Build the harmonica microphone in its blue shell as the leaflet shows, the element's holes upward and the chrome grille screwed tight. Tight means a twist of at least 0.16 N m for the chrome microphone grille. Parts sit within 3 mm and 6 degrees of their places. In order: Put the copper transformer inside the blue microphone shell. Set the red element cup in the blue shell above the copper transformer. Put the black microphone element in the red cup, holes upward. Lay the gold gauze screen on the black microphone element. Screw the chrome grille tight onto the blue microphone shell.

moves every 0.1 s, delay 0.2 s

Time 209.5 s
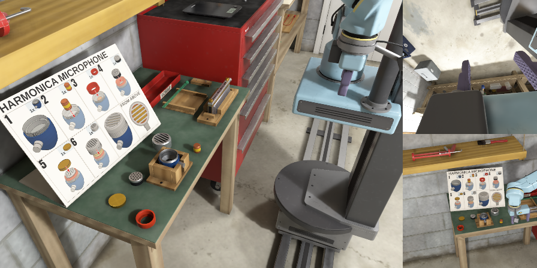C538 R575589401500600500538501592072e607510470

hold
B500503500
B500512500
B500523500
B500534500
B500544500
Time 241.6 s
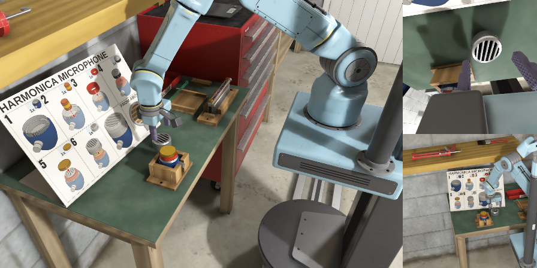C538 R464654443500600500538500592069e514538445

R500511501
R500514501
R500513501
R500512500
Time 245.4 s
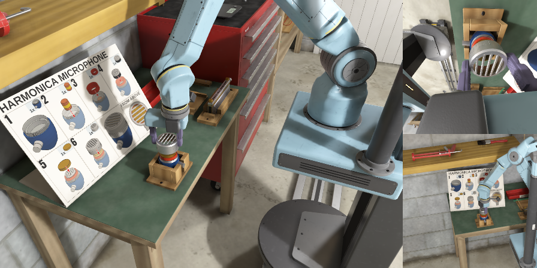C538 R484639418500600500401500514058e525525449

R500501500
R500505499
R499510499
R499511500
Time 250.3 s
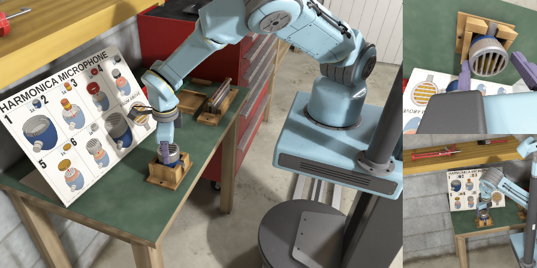C538 R476647427500600500505500400067e530541401

R488500498500457500500
R487500494500449500500
R488500491500446500500
R490500489500446500500
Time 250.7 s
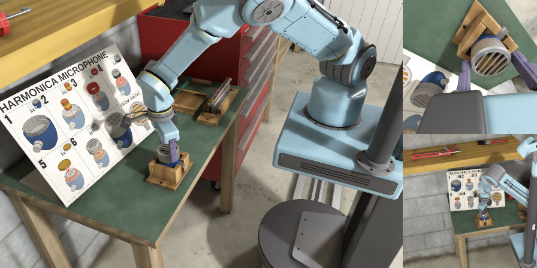C538 R472647426500600500554500416067e528539407

R493500487500447500500
R496500485499446500500
R499500485499447499500
R502500485500446500500
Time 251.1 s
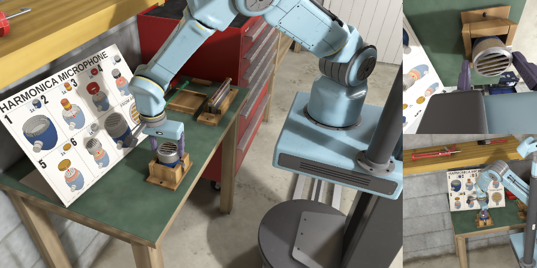C538 R468647421500600500598500482067e525537414

R505500486500447500500
R508500487500447500500
R510500489500446500500
R512500491500446500500
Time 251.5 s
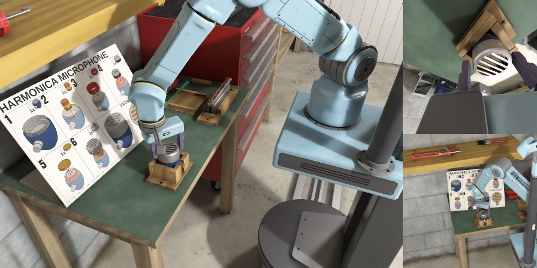C538 R469647415500600500586500551067e523535421

R514500494500446500500
R515500497500447499500
R516500499500446499500
R515500502499446500500
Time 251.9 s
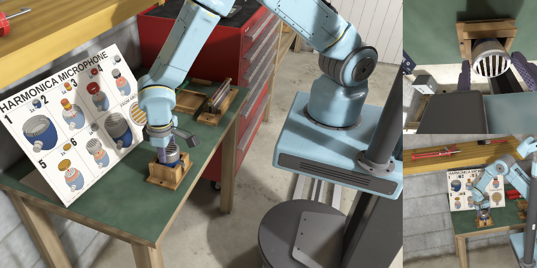C538 R475647411500600500511500599067e523532427

R514500506499447500500
R512500509500446500500
R511500511500446500500
R508500513500447500500
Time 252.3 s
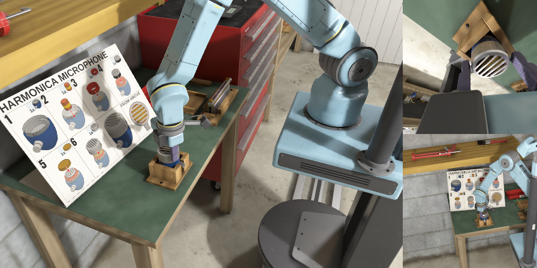C538 R481647413500600500435500576067e523530436

R505500514500448499500
R503500515499446499500
R500501515499447500500
R496501515499447500500
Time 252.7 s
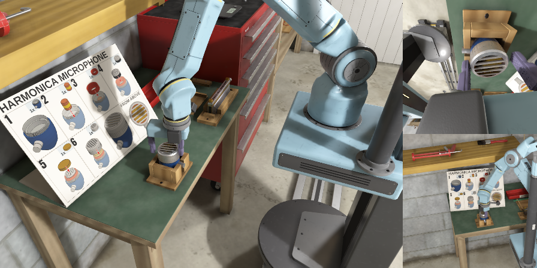C538 R484647418500600500400500505067e521529447

R493500512500448500500
R492499510500455500500
R493500505500467500500
R494501502500480500500
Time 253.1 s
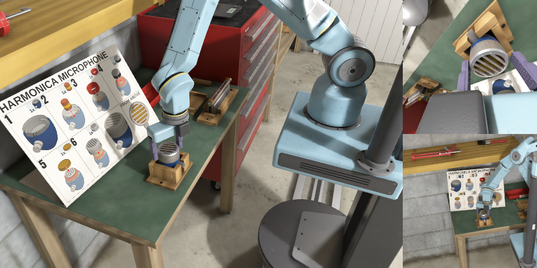C538 R482647425500600500427500432067e519532459

R497500500500491500500
hold
hold
R499500499499501500489
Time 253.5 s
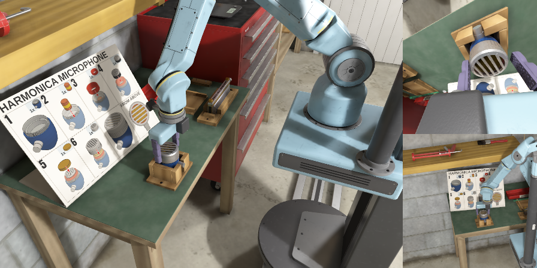C538 R481647426500600500447500415067e517534464

hold
hold
hold
R500500499500501500494
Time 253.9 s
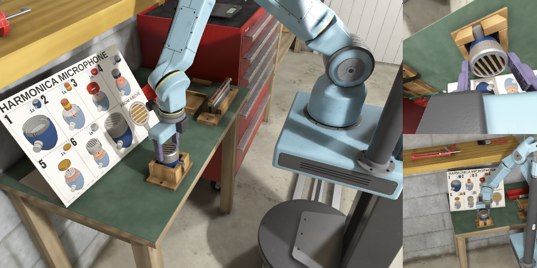C538 R480647426500600500447500415059e517534464

hold
R500500499500502500500
R502501498500510500500
R504501496500520500500
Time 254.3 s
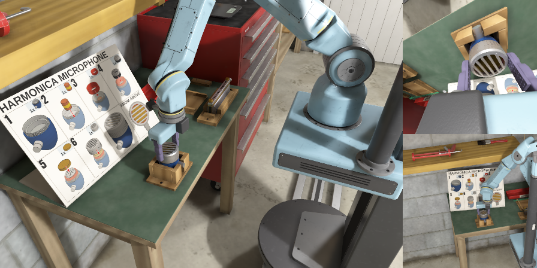C538 R480647425500600500447500415059e517534464

R506501493500534500500
R506501490500545500500
R505501488500550500500
R503501487500551500500
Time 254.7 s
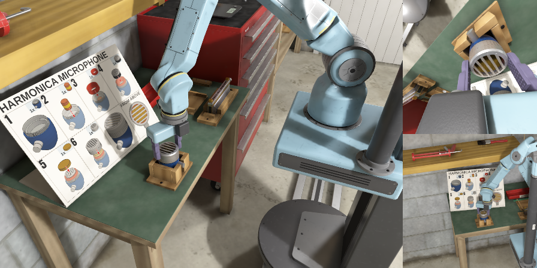C538 R482647423500600500419500442059e518532460

R500501487500550500500
R498501487500550500500
R496501487500551500500
R493501488500551500500
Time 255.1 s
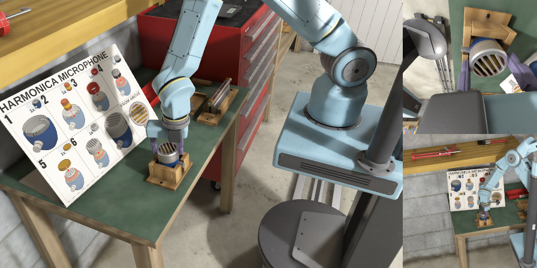C538 R484647418500600500401500514059e520530449

R491501490500550500500
R490501492500549500500
R488501494500551500500
R487501496500551501500
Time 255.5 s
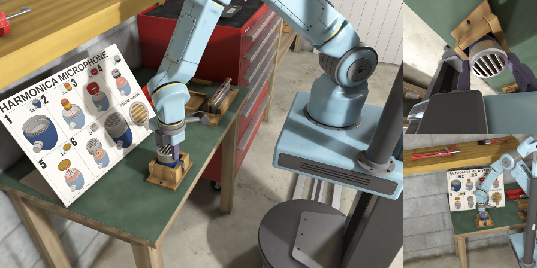C538 R481647414500600501438500578059e522530438

R487501498500550501500
R487501500500550501500
R487501502500550500500
R488501505500550501500
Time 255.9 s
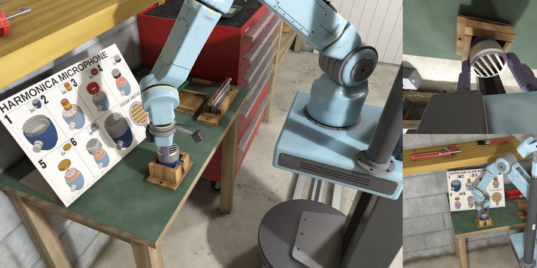C538 R476647412500600501510499600059e523532430

R489500507499550501500
R491500509499550501500
R493500510500550501500
R495500511500550501500
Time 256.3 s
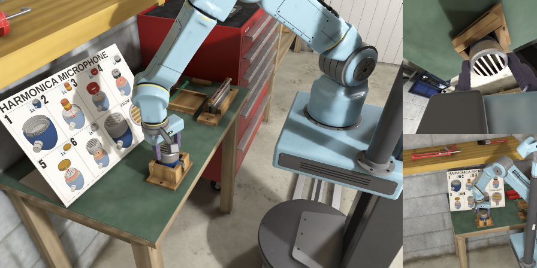C538 R471647415501600500576500564059e523534423

R497500512500550501500
R499500512500550501500
R502500512501551501500
R504500511501551500500
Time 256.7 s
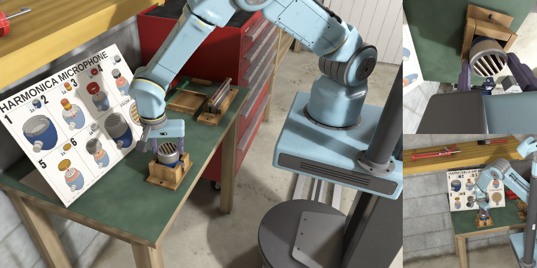C538 R469647420501600500600499495059e524536418

R506500510501550500500
R508500509500550501500
R510500507500550501500e509507478
R511500505500549500500e509509476
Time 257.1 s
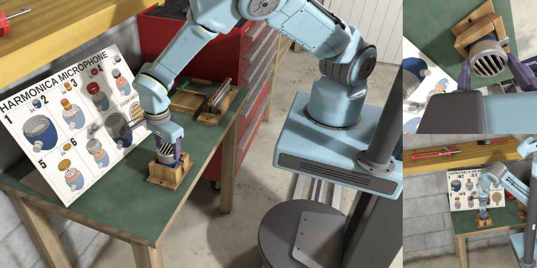C538 R472647425500600500568500427059e526538411

R509500502501540500500e508508480
R506500501501526500500
R503500500500514500500
hold
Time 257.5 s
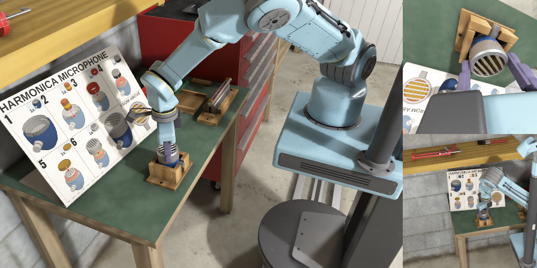C538 R476647427500600500511500401059e530541402

hold
R499500500500499500510
R499500500500499500508
hold
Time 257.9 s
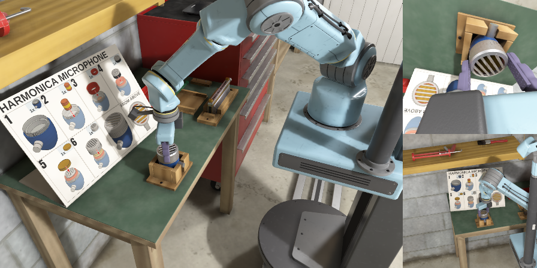C538 R477647427500600500503500400059e531542400

hold
R500501500499498500500
R497500501499490500500
R494500502500478499500
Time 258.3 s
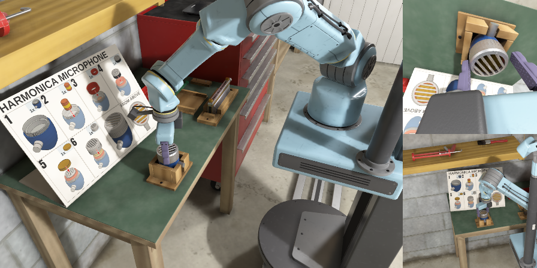C538 R476647427500600501503501400067e531542400

R490500500500463499500
R488500497500452500500
R487500493500448500500
R489500490500447500500
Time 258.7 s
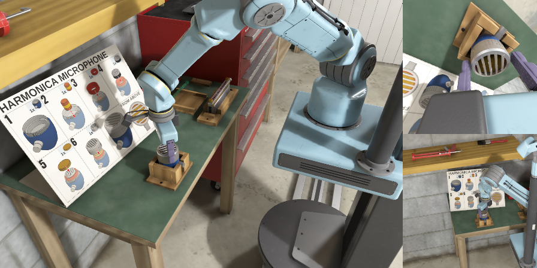C538 R474648427500600500535500406067e528540405

R491500488499447500500
R494500486499446500500
R497500485500446500500
R500500485500447500500
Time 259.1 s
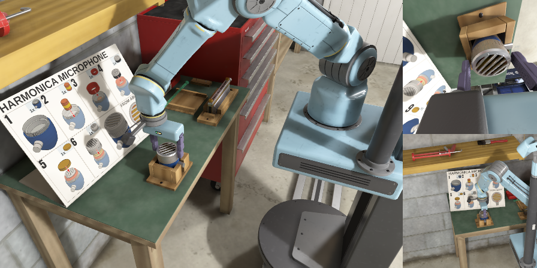C538 R469647422500600500595500470067e525538413

R503500485500447500500
R506500486500446500500
R509500487500446500500
R512500490500446499500
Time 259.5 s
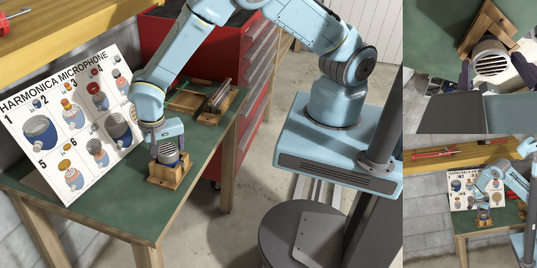C538 R469647415500600500587500549067e523536419

R513500492500446499500
R514500495499447500500
R515500498499447500500
R515500501500447500500
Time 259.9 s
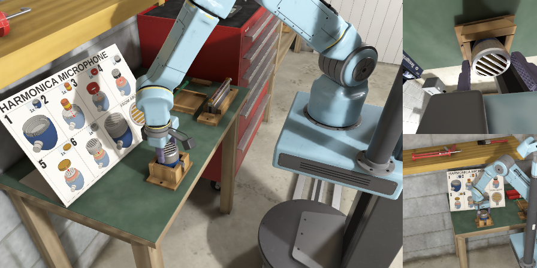C538 R474647411500600500523500597067e523533426

R515500504500447500500
R514500507500446500500
R512500510500447500500
R510500512500446499500
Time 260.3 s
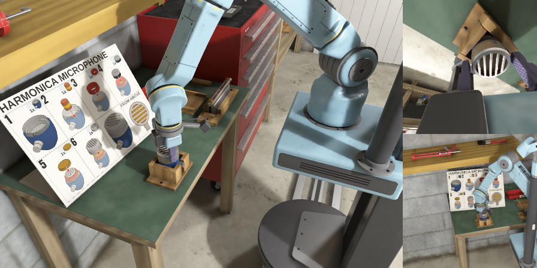C538 R481647412500600500445500584067e523530434

R507500513499447499500
R504500514499447500500
R501500515500446500500
R498500515500446500500
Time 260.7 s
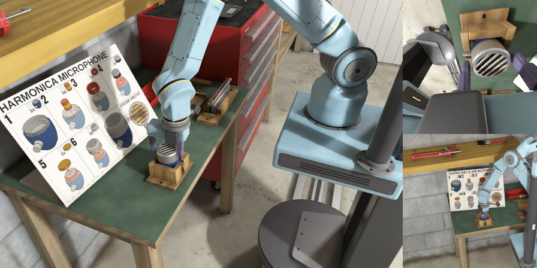C538 R484647418500600500401500517067e521529445

R495501514499448500500
R493501513499449500500
R492500508500459500500
R493500503500472500500
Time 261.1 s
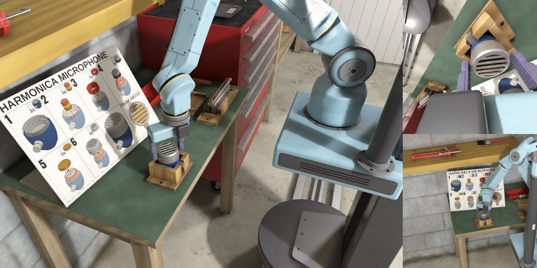C538 R483647424500600500420500440067e519531457

R496500501500485500500
hold
hold
R500500499500500499488
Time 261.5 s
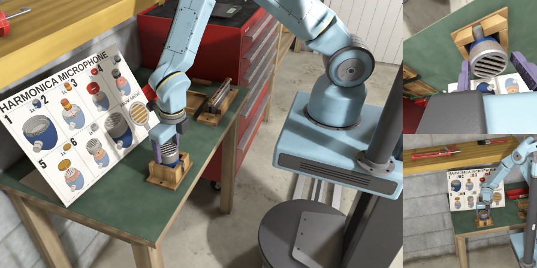C538 R481648425500600500446500416067e517534463

hold
hold
R500500500500500501493
hold
